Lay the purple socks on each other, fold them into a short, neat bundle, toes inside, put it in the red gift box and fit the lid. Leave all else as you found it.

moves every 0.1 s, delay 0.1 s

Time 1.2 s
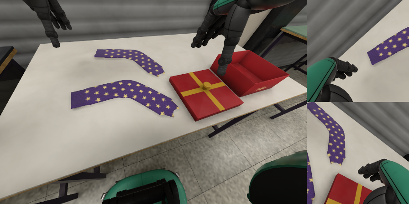C554 R536531307500600499476501597096t515488623i521606624m504606625r487607622l472604602e620498253 L436534332500600501523501403096t515512623i521394624m504394625r487393622l472396602e392529252 E486537

hold
R500496499e500495497 L500496499
R500489498501500500500e499485492 L500488498e505499502
R501481498e499473488 L501479498501500500500e509496502
R501475498e498465486 L501474498e511490501
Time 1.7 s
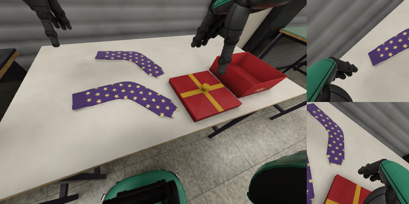C554 R536530308500600500476500597096t515488623i521606624m504606625r487607622l472604602e620498252 L435533333500600501523501403096t515512623i521394624m504394625r487393622l472396602e393531253 E486537

R501473498e497463487 L500472498e511485500
R501477499e498467489 L500478499e509485498
R500481500e498469491 L500481500e508484497
R500480501e498470492 L500482501e508484497
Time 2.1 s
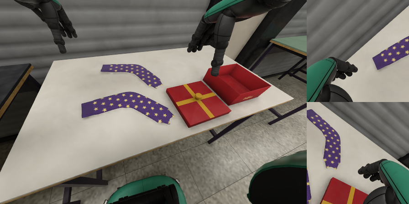C550 R535532313500600500475500597096t515488623i521606624m504606625r487607622l472604602e617496253 L434535338500600502524502403096t515512623i521394624m504394625r487393622l472396602e396537259 E486537

R500480501e498470492 L500481501e508484497
R500481500e497471493 L500482500e508484497
R500482500e498472494 L500482500e508485497
R500482501e497471494 L500482501e509486498
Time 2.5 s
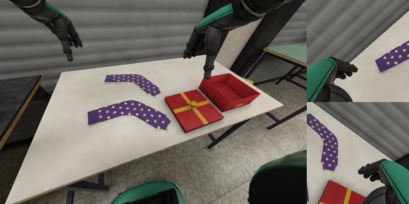C547 R533535319500600500475500597096t515488623i521606624m504606625r487607622l472604602e615494255 L432538343500600502524502403096t515512623i521394624m504394625r487393622l472396602e398542263 E486537

R500484502e497472495 L500486501e510488498
R500490501e497475497 L500492501499500500500e509493497
R500498501500500500500 L499499501e507500499
L500502501
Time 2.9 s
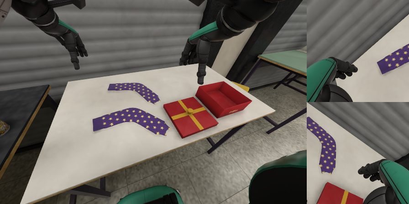C545 R532540324500600500475500597096t515488623i521606624m504606625r487607622l472604602e612492258 L431543348500600501524501403096t515512623i521394624m504394625r487393622l472396602e401547266 E486537

hold
R499497501500500500500
hold
B500498500
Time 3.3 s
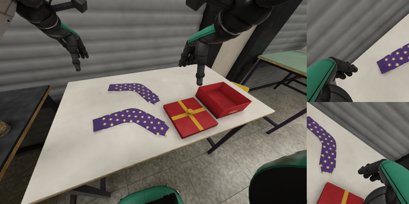C545 R532540324500600499475501597096t515488623i521606624m504606625r487607622l472604602e612491258 L431544348500600501524501403096t515512623i521394624m504394625r487393622l472396602e402548266 E486537

B503489499
B508476497
B512462495
B515453494
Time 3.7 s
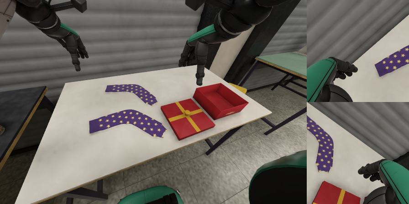C545 R532540324501600500475501597096t515488623i521606624m504606625r487607622l472604602e612491258 L431544348500600501524501403096t515512623i521394624m504394625r487393622l472396602e402548266 E486537

R506502502 B516448494
B516450494
B513457494
B510468496
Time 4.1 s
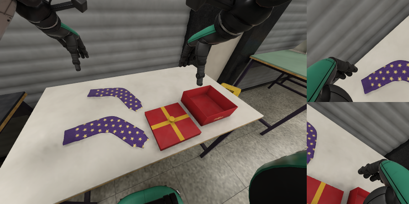C545 R531540323500600499475501597096t515488623i521606624m504606625r487607622l472604602e609491256 L431544348499600501524501403096t515512623i521394624m504394625r488393622l472396602e399548264 E486537

B506482498
hold
hold
hold
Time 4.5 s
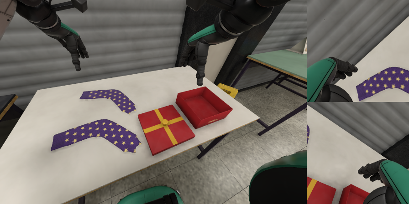C545 R532540323500600499475501597096t515488623i521606624m504606625r487607622l472604602e612491257 L431544348499600500524501403096t515512623i521394624m504394625r487393622l472396602e402548266 E486537

R501499500
hold
hold
hold
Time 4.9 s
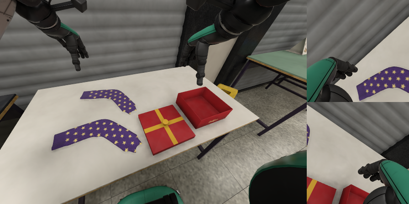C545 R532540324500600499475501597096t515488623i521606624m504606625r487607622l472604602e612491258 L431544348500600501524501403096t515512623i521394624m504394625r487393622l472396602e402548266 E486537

hold
hold
hold
E510500
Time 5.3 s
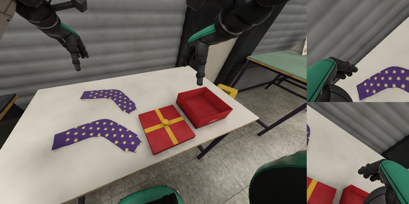C545 R532540324501600499475501597096t515488623i521606624m504606625r487607622l472604602e612491258 L431544348500600501524501403096t515512623i521394624m504394625r487393622l472396602e402548266 E486537

E536500
E568500
E591500
E596500
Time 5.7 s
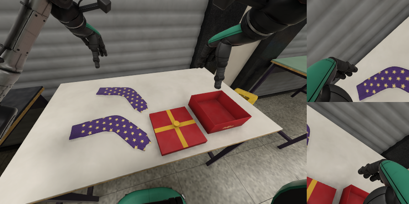C545 R548540317500600499492501600096t515488623i521606624m504606625r487607622l472604602e616491239 L452544358500600501507501400096t515512623i521394624m504394625r487393622l472396602e410548282 E496537

E578500
hold
hold
hold
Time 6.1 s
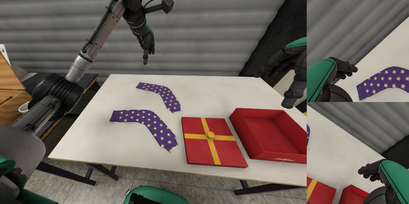C545 R573540299500600499523501597096t515488623i521606624m504606625r487607622l472604602e614491203 L495544367500600501477501403096t515512623i521394624m504394625r487393622l472396602e431548308 E514537

hold
hold
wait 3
R503499501
R508498502501501501500
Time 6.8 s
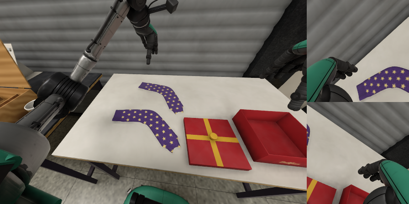C545 R574540298500600499524501597096t515488623i521606624m504606625r487607622l472604602e614491202 L497544367500600501475501403096t515512623i521394624m504394625r487393622l472396602e432548308 E515537

R514497503503503502500
R521496504504504503500
R527496505505504504500
R533498506505505505500
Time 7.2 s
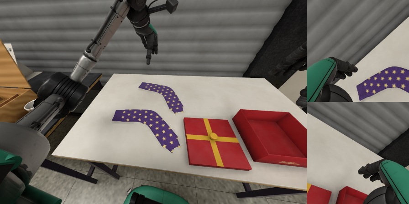C545 R581539300496600503528498596096t515488623i521606624m504606625r487607622l472604602e616496200 L497544367500600501475501403096t515512623i521394624m504394625r487393622l472396602e433548308 E515537

R537501507505506506500
R539505508505506506500
R540512508505506506500
R538519509504505507500
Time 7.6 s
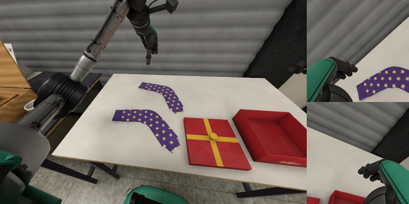C545 R596540304487598512536494593096t515488623i521606624m504606625r487607622l472604602e623510197 L497544367500600501475501403096t515512623i521394624m504394625r487393622l472396602e432548308 E515537

R534527512503504507500e510546504
R529535516501503507500e507545510 Le500499500
R519542519500502507500e504550517
R508548523499500506500e501554525
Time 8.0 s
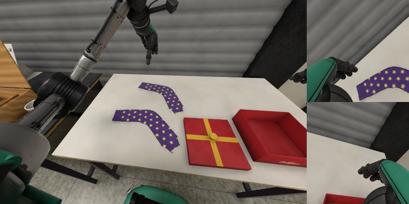C545 R609553310476596516542495591096t515488623i521606624m504606625r487607622l472604602e627530199 L497544367500600501475501403096t515512623i521394624m504394625r487393622l472396602e432548309 E515537

R495550529499496505500e497551530
R482551532498494504500e492547536
R468551535497492502500e488543541
R456546537497489500500e484538544
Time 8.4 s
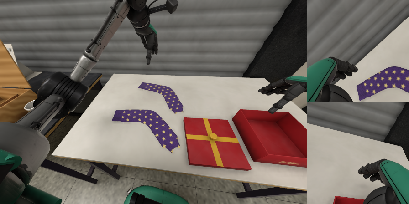C545 R604574323468594511535501594096t515488623i521606624m504606625r487607622l472604602e626553212 L497544367500600501475501403096t515512623i521394624m504394625r487393622l472396602e432548309 E515537

R447541537498487498500e480532546
R439535535498486496500e477526547
R434528533499485494500e474520547
R432522529500484492500e472514545
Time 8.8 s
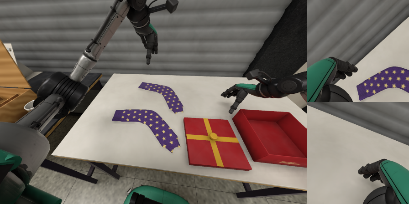C545 R580591338470595500516505599096t515488623i521606624m504606625r487607622l472604602e617567232 L497544367500600501475501403096t515512623i521394624m504394625r488393622l472396602e432548308 E515537

R432516524501484491500e471509541
R435512520502485491500e472505537
R440508516503486490500e473502533
R447504512503487490500e475499529
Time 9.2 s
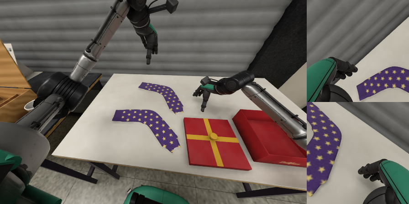C545 R552598347483598496493503600096t515488623i521606624m504606625r487607622l472604602e604571250 L497544367500600501475501403096t515512623i521394624m504394625r487393622l472396602e432548308 E515537

R454501509503489491500e477497524
R462500506503491493500e480497519
R470500504503492494500e485497514
R479500503502494496500
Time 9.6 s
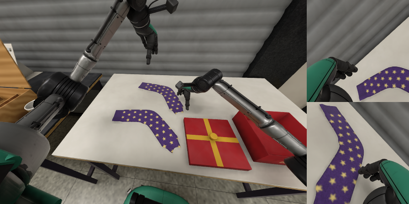C545 R534599351497600498477501597096t515488623i521606624m504606625r487607622l472604602e594571261 L497544367500600501475501403096t515512623i521394624m504394625r487393622l472396602e432548308 E515537

R488499502501497497500
R495499500501499499500
hold
hold
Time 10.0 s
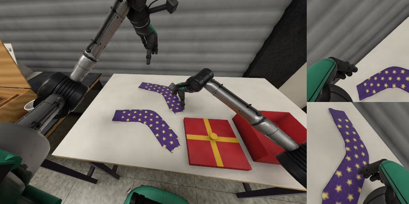C545 R529599351500600500473500596096t515488623i521606624m504606625r487607622l472604602e591570264 L497544367500600501475501403096t515512623i521394624m504394625r487393622l472396602e432548308 E515537

R500499500
Rt500501501i500499501m500498500r500498500l500499501 L500500500t500499500i500501500m500502500r500502500l500501501
Rt500507501i500493501m500493500r500493500l500495503 L497507505t500493501i500507501m500507500r500507500l500505503
Rt500511501i500488501m500488500r500488500l500492504 L494515511500501500500t500488501i500512501m500512500r500512500l500508504
Rt500515501i500486501m500488500r500488500l501492504 L490523517t500485501i500514501m500512500r500512500l500508504
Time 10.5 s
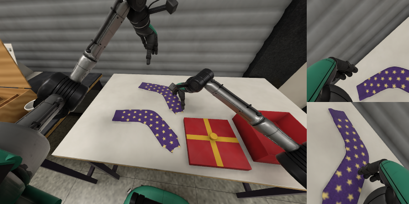C545 R529599351500600500473500596096t515491624i521603625m504604625r488604622l472603603e591570264 L496545368500600501475501403096t515510624i521397625m504396625r488396622l472397603e432548308 E515537

Rt500513500i500488500m500488500r500488500l501492504 L488528521500501500500t500487500i500512500m500512500r500512500l501508504
Rt500512500i500489500m500488500r500488500l500492503 L487534525500502500500t500488500i500511500m500512500r500512500l501507503
Rt500513500i500490500m500488500r500488500l500491502 L485537527t500487500i500511500m500512500r500512500l500511502
Rt500513500i500489500m500488500r500488500l500488501 L484538528500501500500t500487500i500512500m500512500r500512500l500512501
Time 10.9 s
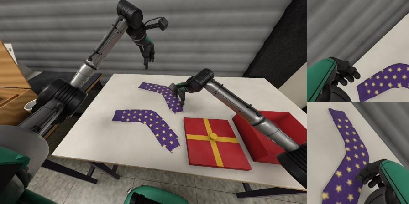C545 R529599351500600500473500596065t515507624i521586626m504588625r488588622l473592608e591570264 L492557377500600500473500404064t515493624i521414625m504412625r488412622l473409608e429553306 E515537

Rt500511500i500488500m500488500r500488500l500488500 L485538528500502500500t500489500i500512500m500512500r500512500l500511500
Rt500501500i500498500m500499500r500494500 L485538528t500491500i500505500m500511500r500511500l500510500
Rt501510498i500494499m500497499r500495500l500494500 L485537528501502500500t500498500i500506500m500505500r500505500l500504500
Rt500501500i500497500m500496500r500498500l500498500 L486537527t500498500m500503500r500503500l500504500
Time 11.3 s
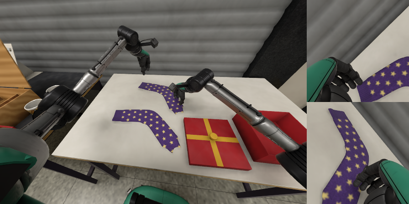C545 R529599351500600500473500596039t515520624i521573626m504575625r488574622l472577609e591570264 L485573389500600499471499404036t515479624i521428626m504428625r488427622l473423609e428557305 E515537

Rt500499500i500499500m500498500l500497500 L487535526501502499500t500498499i500503499l500503500
Rt500507499i500494499m500497500 L488532523t499500500i500501500l500500499
Rt500499500i500499500m500499500l500499500 L489528521501501500500t500498500i500502500l500502500
Rt500503500i500498500 L491523517t500493499i500504499m500502499
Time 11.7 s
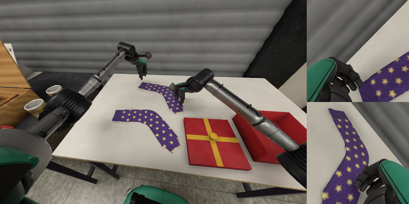C545 R529599351500600500473500596034t515522624i521571625m504573625r488572622l472574609e591570264 L479588400500600500468500405030t515476624i521431625m504431625r488430622l473427609e431560305 E515537

Rt499497501i500503500 L493519514501501500500t500499500i500499500m500501500l500502500
Ri500502500 L494514511i500498500
L496509508
L498505504
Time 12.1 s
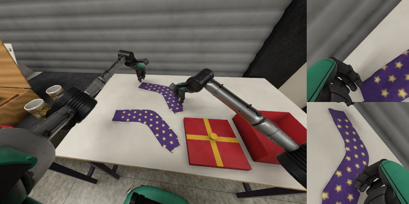C545 R529599351500600500473500596033t515523624i521570625m504571625r488572622l472574609e591570264 L475597407500600500467500406027t515474624i521432625m504432625r488430622l473429609e436559306 E515537

hold
hold
hold
L500500500
R498508497 L499508501
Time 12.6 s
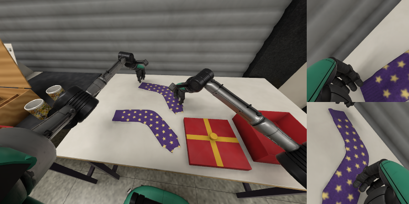C545 R529599351500600500473500596033t515523624i521571625m504571625r488572622l472574609e591570264 L474599408500600500467500406029t515475624i521431625m504432625r488430622l473429609e437559306 E515537

R495518494499499500500 L498518502
R495523494 L497523502499499500500
R497522496500499500500 L498521501
R499518498 L499517501
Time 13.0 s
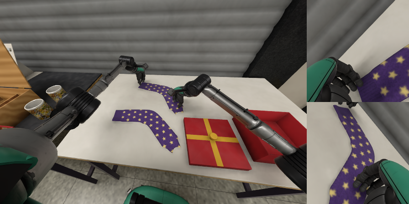C545 R528605350500600499472501596033t515523624i521571625m504571625r488572622l472574609e590572263 L474605409500600500468500405029t515475624i521431625m504432625r488430622l473429609e439560306 E515537

R500514499 L500514500
R500509500 L500509499
R500506500 L500507499m500499500
hold
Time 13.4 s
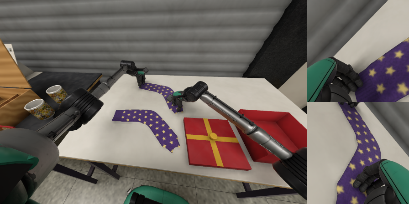C545 R528611350500600500472500596033t515523624i521571625m504571625r488572622l472574609e590575261 L474610409500600500468500405028t515475624i521432625m504432625r488430622l473429609e440561306 E515537

Rt501500500 L499506500m500498501
R500505500
L499505499i501499501
hold
Lm500497501
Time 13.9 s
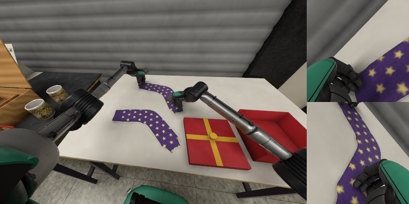C545 R528611350500600500472499596033t515523624i521571625m504571625r488572622l472574609e590575262 L474610410500600501468501405028t515475624i521432625m504432625r488430622l473429609e440561306 E515537

Lt501500500
Ri500501501m500500501
Rt501501500i500500501m500499501r500498500l500498500 Lt501499500i500501500m500500501r500502500l500502500
Rt501505500i500496500m500495500r500495500l500495500 Lt500496500i500505500m500504500r500505500l500505500
Rt500505500i500494500m500495500r500495500 Lr500505500
Rt500505500i500494500m500495500r500495500l500495500 Lt500496500i500505500m500505500r500505500l500505500
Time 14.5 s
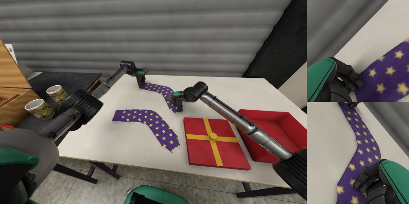C545 R528611350499600501472499596028t515525624i521569626m504568625r488568622l472570609e590575262 L474610409501600501468501405024t515473624i521434625m504433625r488434622l473432609e440561306 E515537

Rt500504500i500495500m500495500r500495500l500495500 Lt500496500i500505500m500504500r500505500l500505500
Rt500504500i500494500m500495500r500495500l500495500 Lt500496500i500505500m500504500r500505500l500505500
Rt500504500i500494500m500495500r500495500l500495500 Lt500496500i500505500m500504500r500505500l500505500
Rt500504500i500494500m500495500r500495500l501495500 Lt500496500i500505500m500504500r500505500l500505500
